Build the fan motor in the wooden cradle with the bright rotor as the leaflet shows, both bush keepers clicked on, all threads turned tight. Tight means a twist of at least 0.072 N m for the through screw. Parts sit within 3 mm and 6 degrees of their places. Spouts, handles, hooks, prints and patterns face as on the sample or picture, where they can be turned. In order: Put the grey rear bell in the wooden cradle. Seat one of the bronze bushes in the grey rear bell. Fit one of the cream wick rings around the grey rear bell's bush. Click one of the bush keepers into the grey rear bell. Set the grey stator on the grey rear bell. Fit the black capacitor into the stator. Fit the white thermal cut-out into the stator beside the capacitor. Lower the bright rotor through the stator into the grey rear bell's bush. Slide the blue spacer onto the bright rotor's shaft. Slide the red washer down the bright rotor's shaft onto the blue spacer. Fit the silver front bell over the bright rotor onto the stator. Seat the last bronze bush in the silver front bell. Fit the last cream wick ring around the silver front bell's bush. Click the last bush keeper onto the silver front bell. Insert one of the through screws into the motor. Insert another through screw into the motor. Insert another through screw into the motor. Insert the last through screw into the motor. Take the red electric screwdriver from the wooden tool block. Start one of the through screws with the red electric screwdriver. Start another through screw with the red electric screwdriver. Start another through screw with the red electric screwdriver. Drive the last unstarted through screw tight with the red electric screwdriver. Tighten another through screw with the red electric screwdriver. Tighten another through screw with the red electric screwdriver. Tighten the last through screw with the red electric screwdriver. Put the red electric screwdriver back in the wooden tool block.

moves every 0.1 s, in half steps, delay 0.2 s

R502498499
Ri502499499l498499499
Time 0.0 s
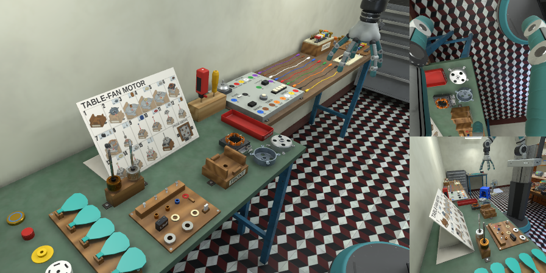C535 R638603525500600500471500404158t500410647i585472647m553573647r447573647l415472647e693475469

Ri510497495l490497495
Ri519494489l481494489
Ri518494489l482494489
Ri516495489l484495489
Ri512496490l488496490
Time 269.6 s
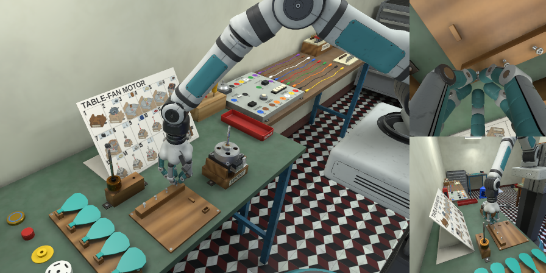C535 R483673444500600500417499556017t500484647i516495646m510513646r491513646l484495646e549534429

R503520499
R503516499
hold
hold
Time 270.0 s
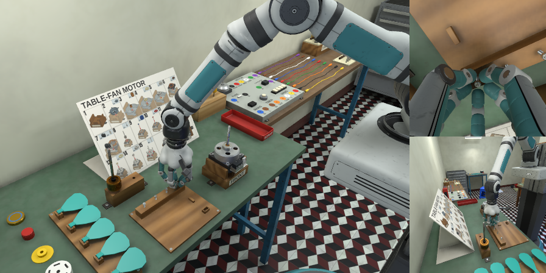C535 R483678444500600500417500556017t500484647i516495646m510513646r491513646l484495646e548536429

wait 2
Rt500503500i498500500m499498500r501498500l502500500
Rt500505500i496501500m497496500r502496500l505501500
Rt500505500
Rt500505500i495502500m497496500r503496500l505502500
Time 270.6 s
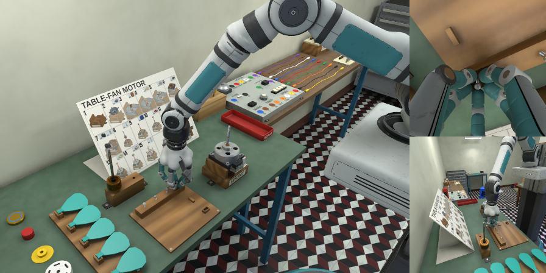C535 R483678444500600500417499556015t500485647i515495646m509513646r491513647l485495647e548537429

Rt500506500i495502500m497496500r503496500l505502500
Ri495502500m497496500r503496500l506502500
Rt500504499i493502499m496494500r504494500l507502500
Rt500501498i492502501m499499499r504494501l508502501
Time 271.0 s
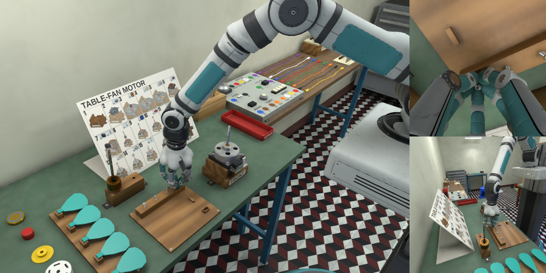C535 R483678444500600500417499556007t500490648i512497648m507510648r493510648l488497648e548537429

Rt500507497i492502497m496494496r504494496l508502496
Rt500511495i488504492m492490493r507490492l512504492
Rt500515493i485505488m489486490r509486488l516505487
Rt500511494
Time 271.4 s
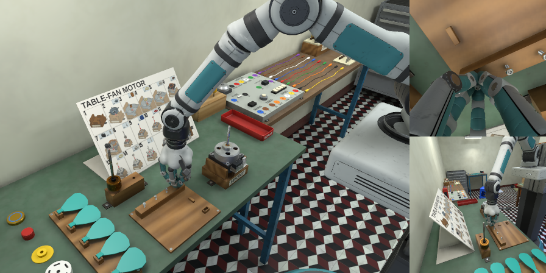C535 R483677444500600500417499556002t500491648i508497650m506508648r495507649l492498650e548537429

R502498501500500500500i487505491m492488492l513504491
R502498501i488505492r507489492
hold
R503492499
R502476501
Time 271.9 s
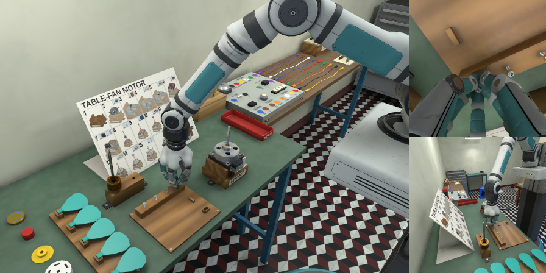C535 R483678444500600500417500556000t500493647i507497647m504507647r496506647l493498647e547537429

R502462501
R503458499
R503466499t500511494m492488491l512504492
R503480499
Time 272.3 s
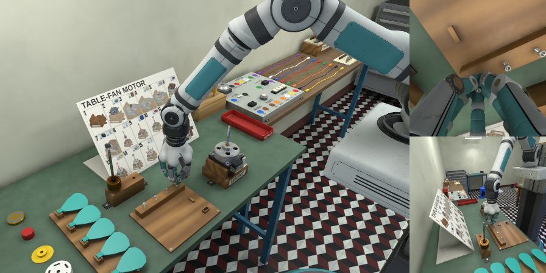C535 R483674444500600500417500556000t500493647i507497647m504507647r496506647l493498647e549534429

hold
hold
R515490514499500497500t500511493i489504492m491488490
R529480529500500493500
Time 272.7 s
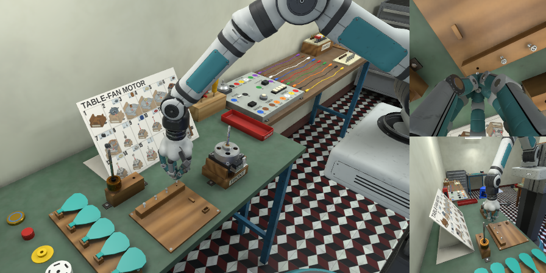C535 R483669444500600500417500556000t500494647i507497647m504507647r495507647l493499647e550531429

R545470546500500488500
R554464553501500487500
R557460560502500485500i490504494m491487490r507489492l511504493
R559460561502500485500
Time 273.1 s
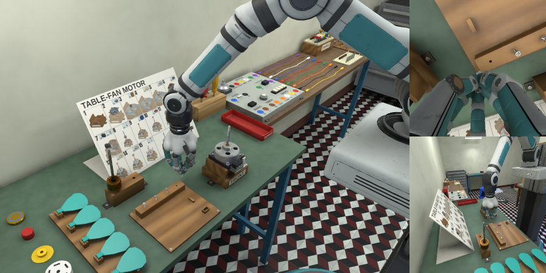C535 R488666450505600500417504556000t500494647i507497646m504507647r495507647l493499647e553529431

R557462560502500485500
R554464553502500485500
R543472542501500487500
R529478529501500491500
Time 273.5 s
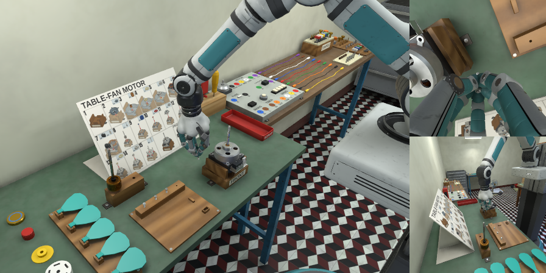C535 R500658463515599501418512556000t500494647i507497647m504507647r495507647l493499647e558523437

R517488515
R509496505t500512493i490503494m491486490l510504494
hold
hold
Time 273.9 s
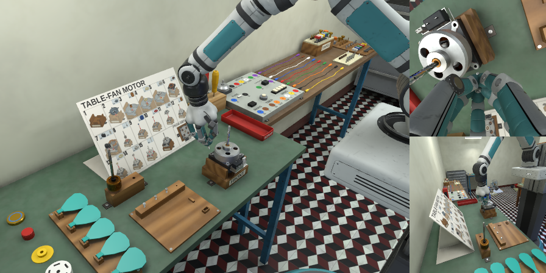C535 R507654469522598502419517556000t500494647i507497647m504507647r495507647l493499647e561521440

R505506499
R510516499501498498500
R512520500i491504494m490486489
R511518502
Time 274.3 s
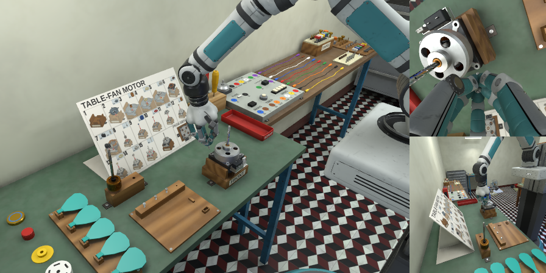C535 R507654469522598502419517556000t500494647i507497647m504507647r495507647l492499647e561521440

R509512501
R504506500
R502502501
R500502500
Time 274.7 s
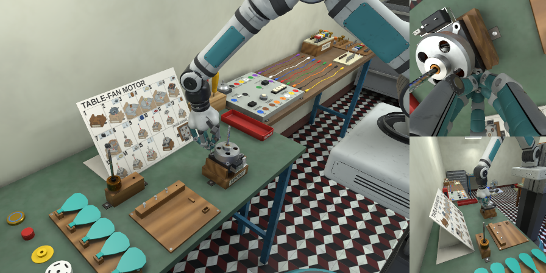C535 R509659469523597502419518556000t500494647i507498647m504507647r495507647l492499647e559523440

R500500500
R498500499
R503500499
R507502500
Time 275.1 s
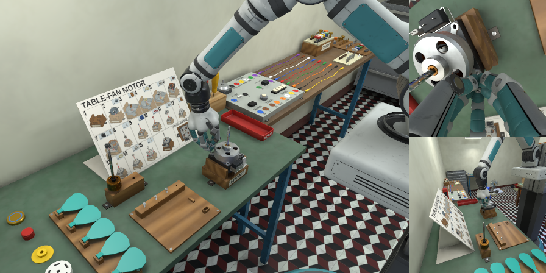C535 R509659470523597502419518556000t500494647i507498647m504507647r495507647l492499647e559524440

hold
R504500500
R502500501
R500500500t499513492i492503495l511503493
